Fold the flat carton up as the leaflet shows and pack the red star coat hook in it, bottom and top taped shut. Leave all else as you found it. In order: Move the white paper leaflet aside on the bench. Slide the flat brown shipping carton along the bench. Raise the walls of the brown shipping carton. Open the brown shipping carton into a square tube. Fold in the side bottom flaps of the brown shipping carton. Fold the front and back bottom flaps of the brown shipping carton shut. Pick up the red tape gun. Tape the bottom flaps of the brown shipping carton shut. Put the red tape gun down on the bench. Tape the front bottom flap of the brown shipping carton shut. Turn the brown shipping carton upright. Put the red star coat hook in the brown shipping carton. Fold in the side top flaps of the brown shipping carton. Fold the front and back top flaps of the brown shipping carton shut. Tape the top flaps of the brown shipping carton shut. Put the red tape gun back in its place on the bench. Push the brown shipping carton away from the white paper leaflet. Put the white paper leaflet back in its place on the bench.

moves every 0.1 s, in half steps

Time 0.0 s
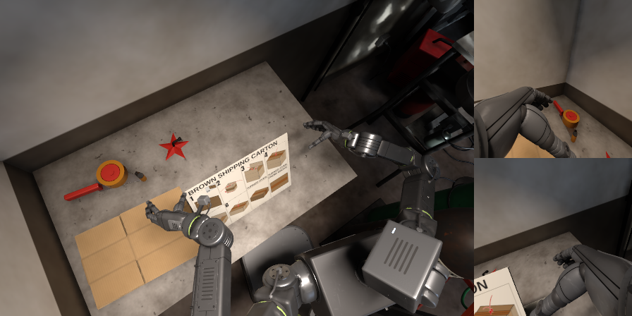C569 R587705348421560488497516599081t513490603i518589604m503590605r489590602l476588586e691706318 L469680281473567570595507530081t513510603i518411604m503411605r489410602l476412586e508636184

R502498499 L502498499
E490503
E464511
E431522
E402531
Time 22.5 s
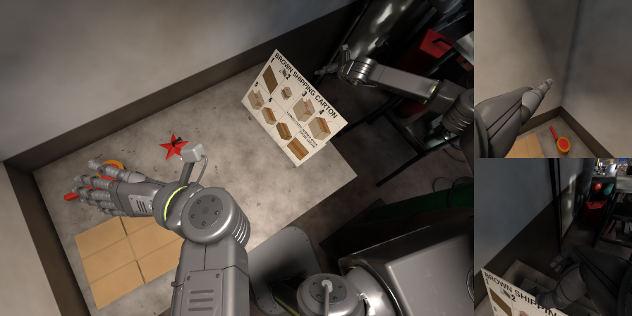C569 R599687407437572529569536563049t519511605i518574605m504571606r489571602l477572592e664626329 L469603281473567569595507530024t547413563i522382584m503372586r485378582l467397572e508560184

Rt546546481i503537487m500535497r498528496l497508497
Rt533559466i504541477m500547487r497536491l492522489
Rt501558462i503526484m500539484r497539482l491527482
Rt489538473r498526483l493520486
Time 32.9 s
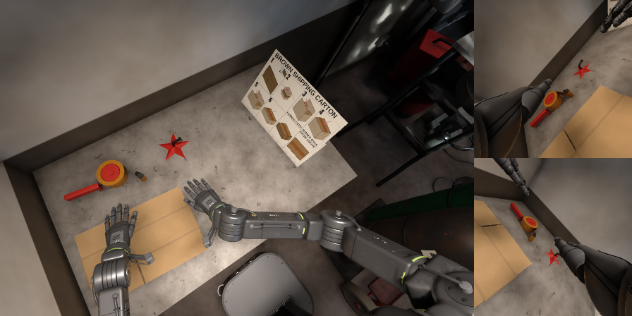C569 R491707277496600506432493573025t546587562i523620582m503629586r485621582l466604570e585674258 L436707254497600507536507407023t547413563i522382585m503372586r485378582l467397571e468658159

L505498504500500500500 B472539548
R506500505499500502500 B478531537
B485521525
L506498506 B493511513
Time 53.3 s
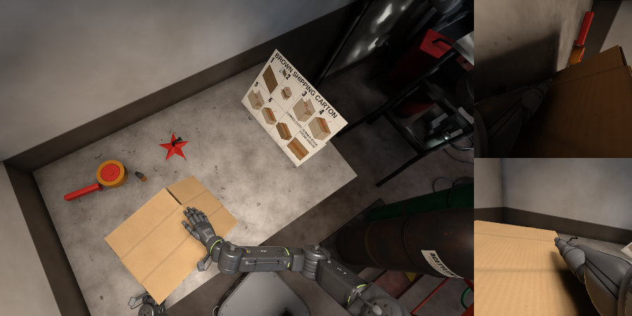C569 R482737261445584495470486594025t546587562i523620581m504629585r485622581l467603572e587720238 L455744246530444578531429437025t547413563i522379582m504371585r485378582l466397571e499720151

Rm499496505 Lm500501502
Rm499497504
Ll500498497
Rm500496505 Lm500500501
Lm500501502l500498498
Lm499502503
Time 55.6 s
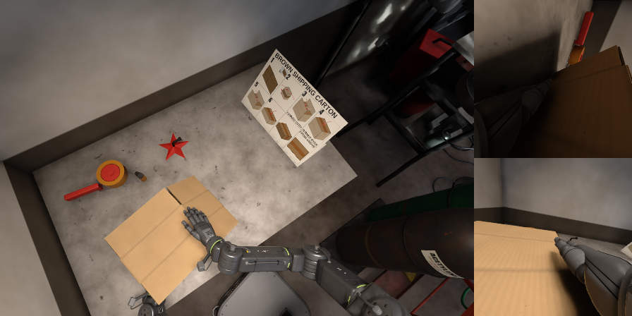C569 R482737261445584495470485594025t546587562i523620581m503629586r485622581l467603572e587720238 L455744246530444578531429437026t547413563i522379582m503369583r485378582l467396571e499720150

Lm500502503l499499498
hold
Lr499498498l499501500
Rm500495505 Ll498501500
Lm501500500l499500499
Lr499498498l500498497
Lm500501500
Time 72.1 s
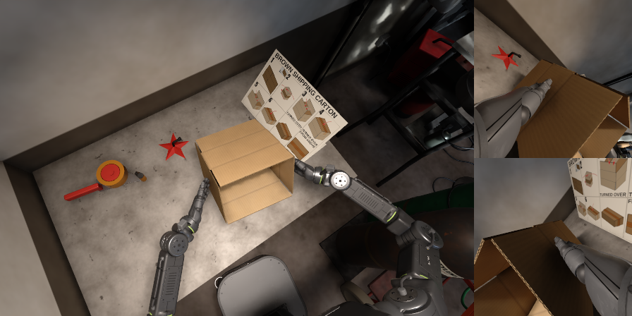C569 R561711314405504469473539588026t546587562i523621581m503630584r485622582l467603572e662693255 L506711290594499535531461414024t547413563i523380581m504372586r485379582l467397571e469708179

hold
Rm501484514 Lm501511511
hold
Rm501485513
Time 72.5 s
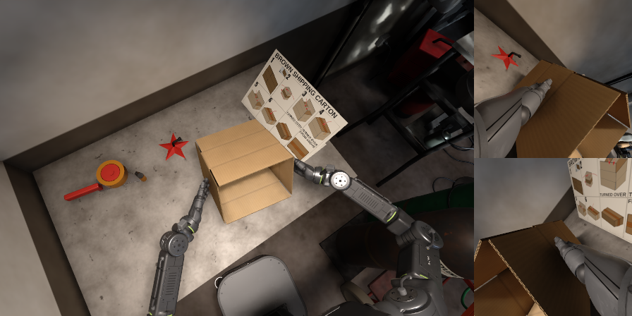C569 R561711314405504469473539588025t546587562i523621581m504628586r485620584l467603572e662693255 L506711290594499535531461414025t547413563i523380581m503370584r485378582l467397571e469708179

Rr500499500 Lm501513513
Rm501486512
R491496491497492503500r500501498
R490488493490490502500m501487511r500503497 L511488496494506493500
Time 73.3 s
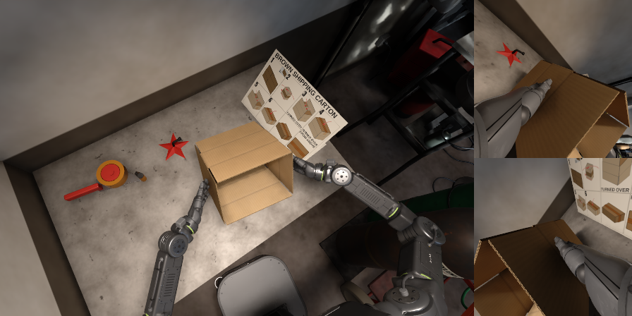C569 R560707314407504464470548582025t546587562i523621581m504629585r485620584l467603572e662689258 L505708289593498536531452418026t547413563i523380581m503369583r485378581l467397571e466706179

R464460492463480490500r500503496 L494460480468498479500m502516515
R451462486458480487500 L484462473462494478500r500501502
R442466482457480484500m500485514r500503496 L478466470460492477500m501516515
R439476481457482483500r499502496 L476474471459490479500m501517515
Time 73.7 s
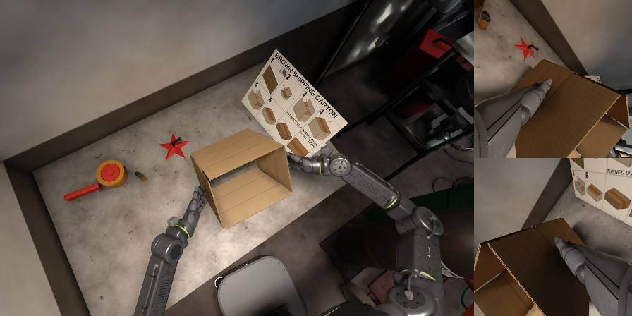C569 R556702314409503458469565570026t546587562i523621581m504630584r486621583l467603572e658685266 L502703286591497542530435430026t547413563i523380581m504370584r485378581l467397571e459699176

R436484482458482481500i500500499r499502495 L477484474460488477500
R438494487457482478500m500484515r500501497 L479494479460488477500m501517515
R441502495457482478500i500499501r500500499 L483500485460490477500
R448510503457484478500m500483516r500500501 L489508499461492475500
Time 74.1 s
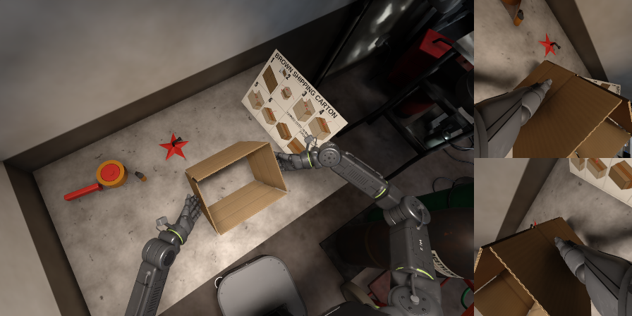C569 R547701313413504451475583550026t546587562i522622579m504631583r485622580l467603572e648683274 L496701282586500552529418451025t547413563i523380581m504371585r485378582l467397571e455693174

R456518510459488479500 L492516512461492475500
R464526516459492479500m500482517 L498526523461494475500r499500500
R468532516460494482500i500498502r500499501e421488534 L500532529463498476500r499501500
R475530511465496484500i500498502m500482517e435486527 L503530528470500480500r499500499
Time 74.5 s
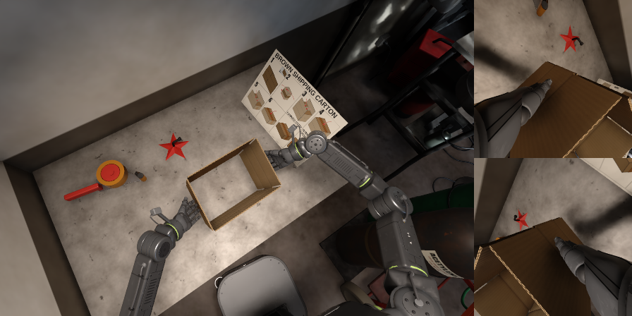C569 R541705316416506446487595530026t546587562i522621580m504630584r485622581l467603572e635682280 L493705284582505557522406476025t547413563i523380581m504371585r485378582l467397571e454692179

R482524505474496490500i500498502m500482516e451486520 L502524519479502484500m500516515
R497512505i500498503m500481517e472488513 L497512505491502487500r500501500
R512510508494498504500i500498503m500481516e490490507 L489510491502502492500
R526542501507498514500i500500501m499483514e513512491 L491540476515502500500m500517515
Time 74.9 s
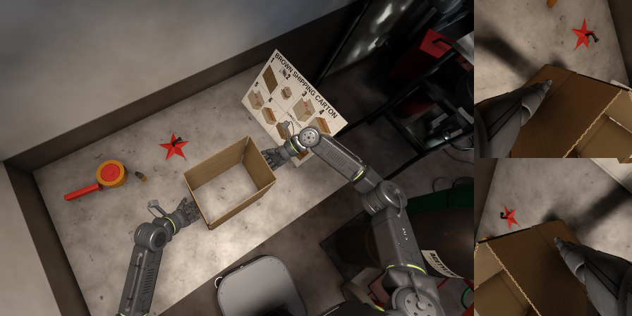C569 R541709319417506444495598518023t546587562i522619583m504626589r485622582l467603572e631679283 L491709286583507556516402489024t547413563i523380581m504373588r485379582l467397571e455692183

R530580492520500523500i500501499e528542473 L497580468530502512500m500516513r500500501
R528614478531500529500i500501498e532570455 L511612466538502518500r500500501
R516624465535500529500m499497502 L526624472541500521500
R496606456530500525500i500499500m500501499 L541606488536500519500m498503502r500499500
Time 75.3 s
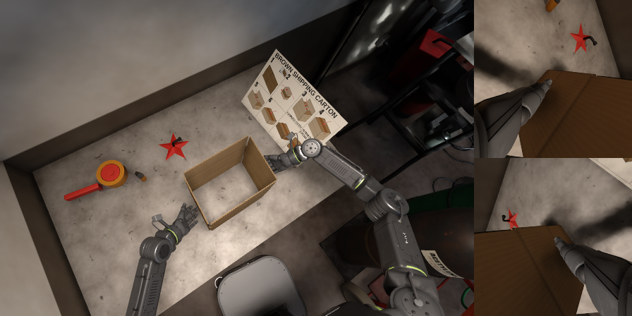C569 R545724317417504444483593533017t546587562i522619584m504615598r485622582l467603572e636687278 L491724281582505556525407472018t547413563i523380581m506385598r485379583l467397571e458698173

R478580452524500520500i500499500m499503498 L552580502528500515500m497501501
R475546462514500513500m499503498 L547546508m496500500
R485518480i500504495m499498502 L528518506m496501500r500500499
R505490503498498504500m500498503 L498490495502502496500m496502501r500501500
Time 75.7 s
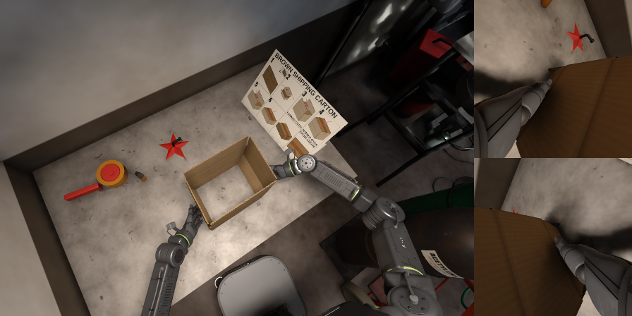C569 R543734312416505445477587543020t546587562i522617585m503623591r485622582l467603572e637693273 L496735281582506557533414462022t547413563i523380581m504377592r485378582l467397571e463704172

R524466520491498500500i501504495m500498502 L473464483497502492500m497503502
R537430535486498496500i500500499 L455430479491502487500m498502502
R539402540483500494500i501502497m501498502 L447400480486500487500m501501501r500499500
R530386531484504506500i500499500m501504496 L461392493486500492500m502496496e456444504
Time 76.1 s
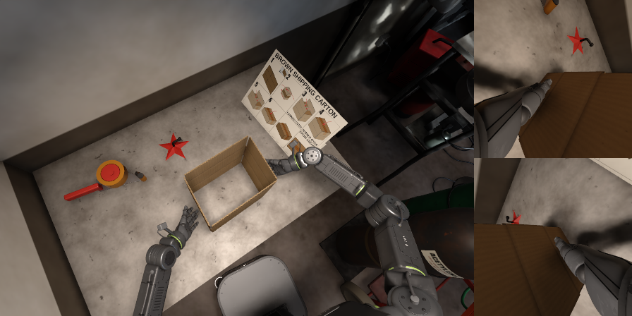C569 R547726317417503445478590538020t546587562i522617585m503622593r485622582l467603572e639689275 L490726278582504557528410466021t547413563i523380581m501378593r485378582l467397571e458699169

R514384517488508521500i500503496m501506494 L480396506488498497500m502493494
R504382506491510529500i500503496 L494404517491498500500m502494494
R499380502495510526500m500503496 L499408522491498500500
R495374502497508512500 L500410524493498501500
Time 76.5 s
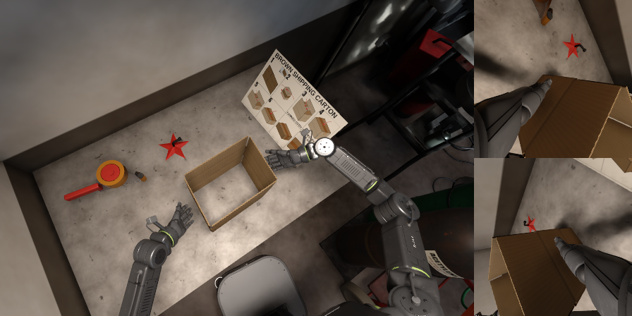C569 R549706319414490449469589534023t546587562i522618585m504627587r485622582l467603572e644685275 L488709280581507558528408472024t547413563i523380581m504373588r485378582l467397571e453691173

R492372503499504497500e511444523 L500410524493498501500
R484378506500500480500m500501499e491424540 L500410524492498503500m500501500
R475394511502496468500i500499500e469416548 L500410524492498503500
R461434517500494461500i500502497 L500410524492498503500m500497496
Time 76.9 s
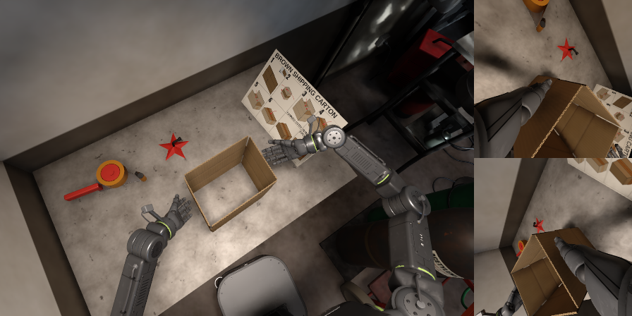C569 R546686321413496450476591534024t546587562i522618585m504629585r485622582l467603572e644674280 L487695285581511558529407477022t547413563i523380581m504376591r485378582l467397571e451686181

R452474522501492459500 L501414522493498501500
R459498517501494470500 L500438515
hold
hold
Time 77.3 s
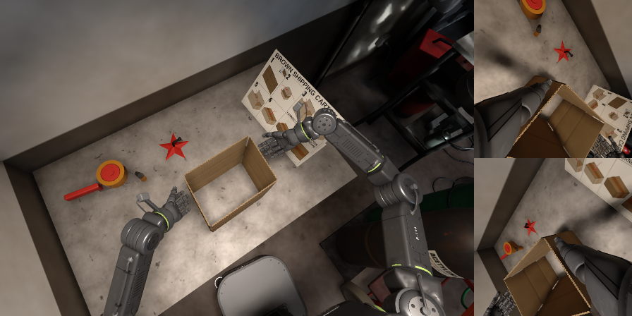C569 R540684324416512447493594533024t546587562i522618585m504629585r485622582l467603572e633667286 L487684288580514558530406481023t547413563i523380581m504374589r485378582l467397571e450682187

hold
hold
Ri500499500
R499500497i501502497 L503500495500498500500
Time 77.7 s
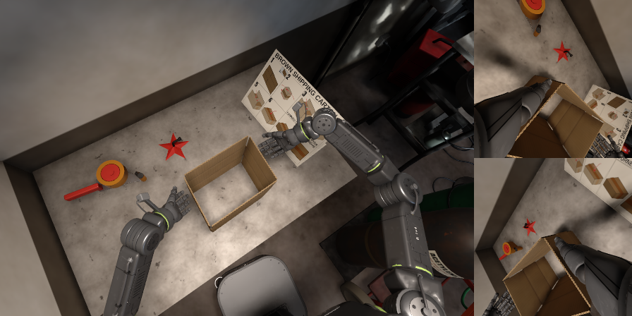C569 R540683324416513447493594534024t546587562i522618584m504629585r485622582l467603572e633667286 L487684288580514558530407481023t547413563i523380581m504374589r485378582l467397571e450682187

R498500495500496500500 L505500485500494500500
R492496488500494500500e494486504 L514496484
R481490478e490482507 L526492496500496500500
R469490472e489484506 L537490515
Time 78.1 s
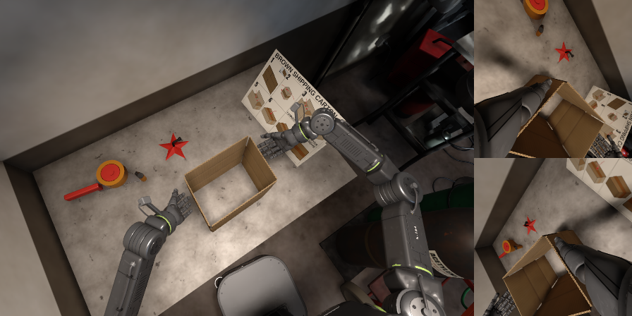C569 R538683322417513445492594534024t546587562i522618585m504629585r485622582l467603572e633665287 L489683287578514561530407482023t547413563i523380581m504374589r485378582l467397571e450682186

R460494466 L547494528
R453502463i500502497 L551504532
R450512460i500502497 L555512534m500498497
R449524459i500502497 L553526533500500500500
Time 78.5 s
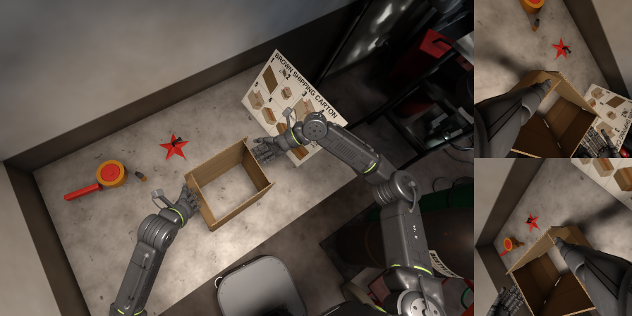C569 R531683317417514445493594534026t546587562i523619583m504632582r485622582l467603572e631665287 L496683292578515561531407482025t547413563i523380581m504371586r485378582l467397571e453684193

R452538460500500500500i500502496 L550536534500500500500m500500499
R452548465502500496500i500499500m498497504 L547550532498498504500m500503502r501503503
R458558467506504492500m497495507 L543558531494496508500m501500499r500501500
R462566472508506488500m496494508 L537566526492494512500m500500499r500500499
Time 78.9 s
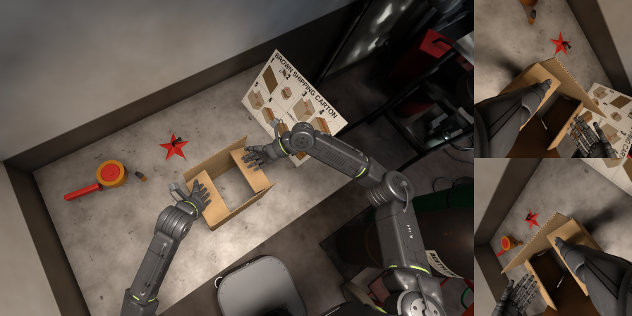C569 R524690312417518446496593537025t546587562i522617586m506633580r485622582l467603572e627667288 L504690297577518561534407485025t547413563i523380581m505372586r485380584l467397571e457687199

R471572476508506486500i500504495 L528570520491492516500m499499497
R481574485509506484500m495493508 L517574512489492515500m498499497r500499499
R491572491509506484500i500504495m495494505 L507572503489492515500m498499496
R502566501511508485500m496496504 L497568497489494515500m498498495e507508503
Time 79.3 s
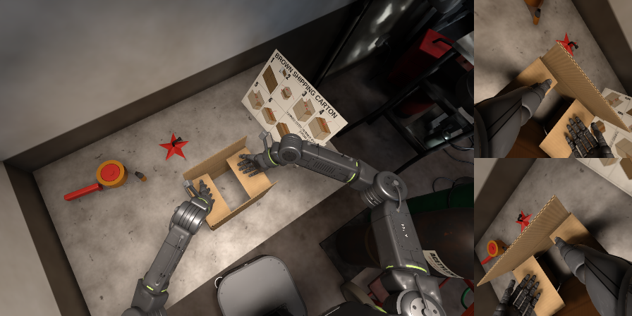C569 R520702309418528451506590543022t546587562i522618584m502625590r486621583l467603572e624669288 L507702300572529563543410492024t547413563i523380581m505372588r485379582l467397571e461689203

R512562508511508485500i500499500m501503497 L489562491489492515500m497497494
R518554513511508485500i500502497m503505495 L482554487489492515500m497498495
R522544514508506486500r499503497 L477544483489494515500m497497494
R520532514508506488500m502501498r499504496 L476534485491494511500m497497495
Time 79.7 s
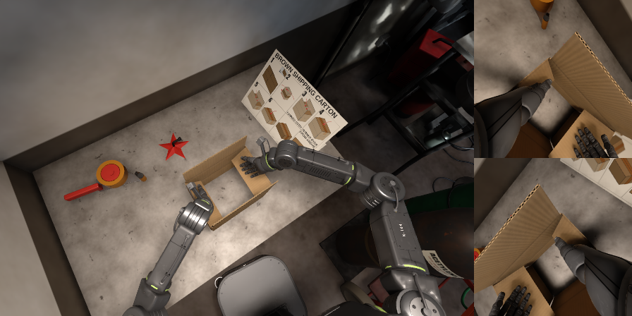C569 R522712311418538456515587548022t546587562i522617585m503627588r486620584l467603572e624671287 L505712299567539564551414499023t547413563i523380581m505375586r485379582l467397571e461690202

R517522512506504492500m501502497 L480524486492496507500m497494493
R511510509505502494500m501503496r498503497 L485514489m496493494
Rm500504496r498503496 L491508491497498503500
R505502504i500499500m500504495r500502498 Lm496496497
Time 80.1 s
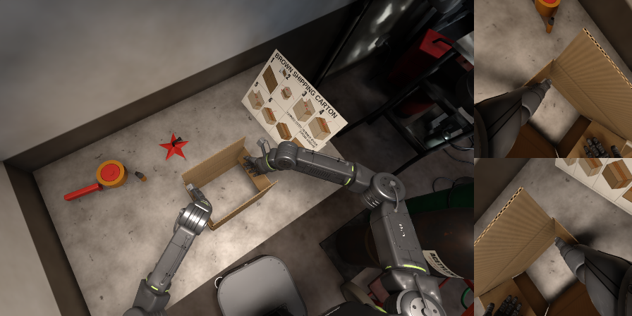C569 R524714312419542459519585550022t546587562i522618584m504626589r484623581l467603572e624671287 L503714297564543563554416502025t547413563i523380581m504370584r485379582l467397571e460690201

Ri501502497m500505494r501500499 Lm497498498
Rm500505494
hold
R499492497498500504500m500506493 L503494499502500496500m498498498
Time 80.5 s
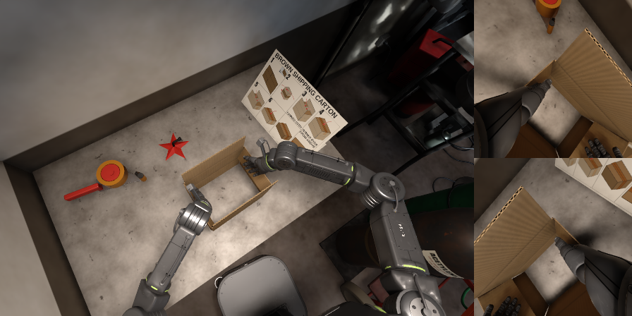C569 R524715313420543459519585550023t546587562i522618585m504628587r485621583l467603572e624671287 L502715297564544563555416503025t547413563i523380581m503371585r485379582l467397571e460690201

R490480489494498508500r500501499 L513482506506502492500
R482462483492494514500m500505494r500502498 L523466513509506484500
R479444479487492518500r500501498 L528446515513508482500m499499498
R482432481486492520500r500502498 L524434509514508480500m501498498
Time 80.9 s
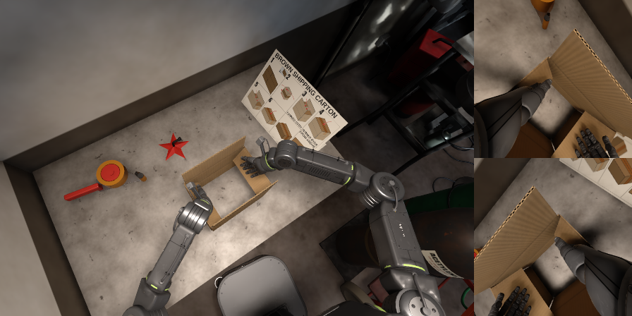C569 R521710311418536455513588546025t546587562i522618585m504631583r485622582l467603572e624671287 L505710299568537563549413498025t547413563i523380581m501371585r485379582l467397571e461690202

R491426487486492520500 L514426502515508481500m501499498
R502426496487492518500i500499500m499501498r500501498 L503426497515508483500m502499498
R512428503487492518500i500502497m499500499r500501498 L493428492513508482500m501499498
R513420506491494516500m499499500 L490422489511506485500m501500500e481476493
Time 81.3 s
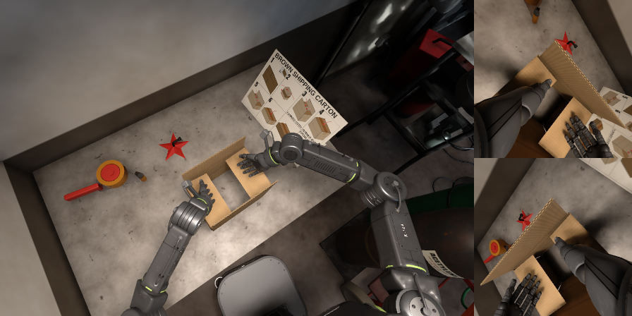C569 R521698309417523449502592539025t546587562i522617586m504632581r486621583l467603572e625670287 L507698299574524563539409489026t547413563i523380581m503370583r485379582l467397571e460689202

R509406504i500504495m500498503 L493406490m501501502e475452506
R504398500506496507500m500497504r499502498 L494404493507498503500e472436513
R503402497517494510500 L492418494509494519500
R502412496528490515500 L487436494514490533500m500501501e480446511
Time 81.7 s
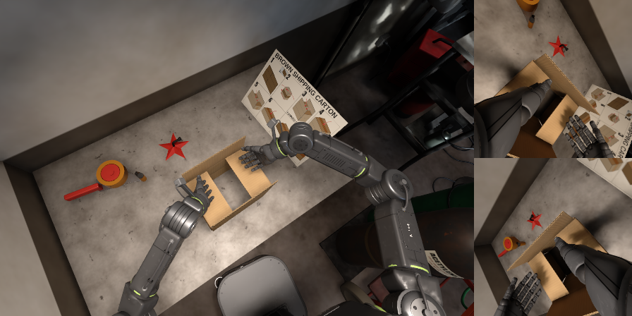C569 R522682310417519447496591541024t546587562i522618584m503629585r485621583l467603572e626665288 L505683298574521564539409485025t547413563i523380581m504371585r485379582l467397571e455680202

R502418496535488520500i500499500r500502498 L487448494517488539500e481448507
R502422496536486521500i500502497 L485454495521490540500e481450502
R502422496536486523500 L483458494523494541500e484460497
R502422496534486522500 L477464494524498539500
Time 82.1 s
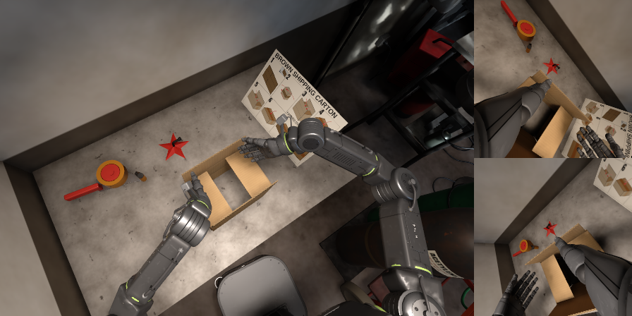C569 R522669310419521445482580557023t546587562i522617585m503629585r485622581l467603572e629661288 L502676298564530570560423478025t547413563i523380581m504371586r485379582l467397571e452672203

R503420495534486522500 L472470494526500540500
R505422489534484522500 L469478495526504539500
R508422484534482522500 L468484494526508539500
R512428475533480524500e514492498 L468490494525512538500
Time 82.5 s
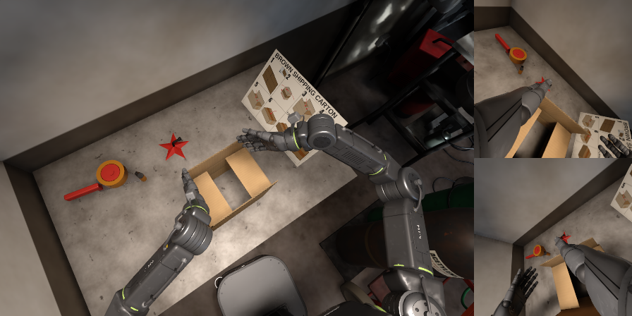C569 R523656309421522442467564569024t546587562i522618585m503629585r485622581l467603572e630659288 L497671298558533574575442467025t547413563i523380581m504371586r485379582l467397571e450670199

R516432465531480523500e520494496 L466496493525514538500
R521444455531478523500e525498494 L468500494525516538500e486510458
R527454442530476520500i500499500 L469504495525520536500
R531466433531474519500i501502497 L471510496524522535500
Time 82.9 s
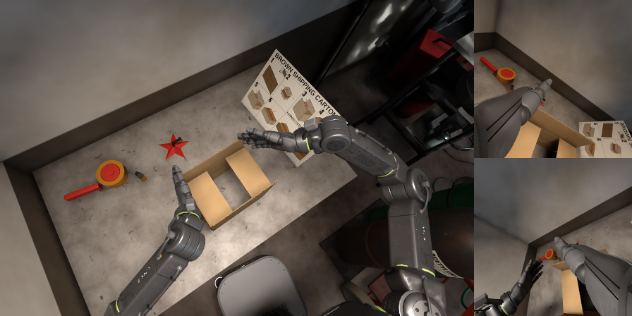C569 R525647303425523438453548574024t546587562i522618584m503629585r485622581l467603572e634658287 L492671297557535574581462455025t547413563i523380581m504371586r485379582l467397571e447671193

R533476427529474518500 L476514495522524534500
R536486426529472518500 L479518497520526533500
R536492422528472515500i500503496 L482520496518526533500
R537496420529470513500 L484522497516528532500
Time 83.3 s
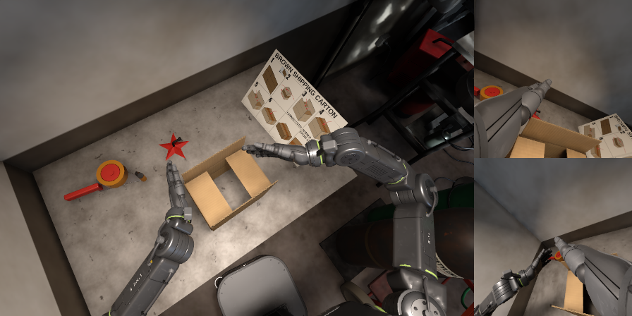C569 R532643290433528431436527572024t546587562i522618585m503629585r485622581l467603572e641661285 L488674297561539569578488438025t547413563i523380581m504371586r485379582l467397571e446671186

R537500420530470512500 L486520498514530533500
R537506420532468508500 L487520499512532532500
R536512422531468505500i500499500 L489520499512534532500
R532524425531468503500i500502497 L491522500509534533500
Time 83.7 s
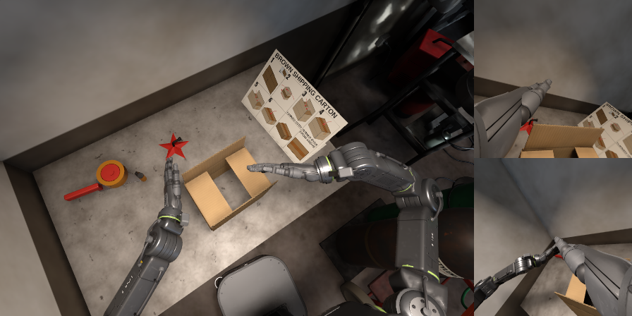C569 R538644277444537426424510564023t546587562i522618585m503629585r485622581l467603572e646663282 L486678296565546561565507425025t547413563i523380581m504371586r485379582l467397571e444669183

R529538432532470502500 L492522498506534531500
R523554445533470500500 L494520499503534532500
R517566459534472498500e509518491 L494518499501536531500e491434516
R511574472535472496500e503518495 L493518501499536530500e494430522
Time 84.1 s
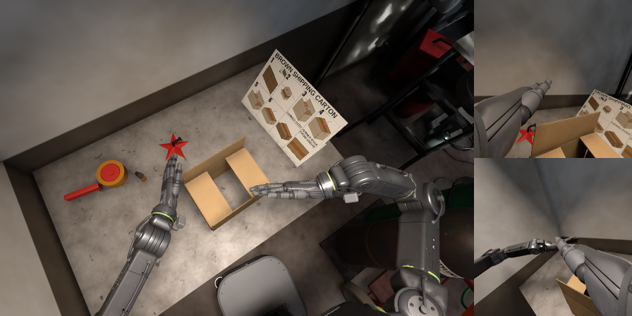C569 R542652267456551426414499551024t546587562i522618585m503629585r485622581l467603572e648666280 L485683296567557548546519413025t547413563i523380581m504371585r485379582l467397571e443662183

R507578481536474494500 L492518503497534531500e499444526
R504578486536476494500 L493518501494534532500e504470530
R501580489538478493500 L497516501490534531500
R500578491538480493500 L500516500488536532500
